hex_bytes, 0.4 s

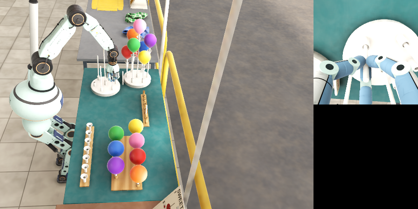R -214 1309 1782, -3 100 8, -96 -5 29, 3, tips 0 -9 146, 8 5 146, -9 5 146. Base. Camera 1435, 5 65 76, 100 -8 0

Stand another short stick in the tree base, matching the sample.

800800800800800800F378007638428C286985E73386F868800800800
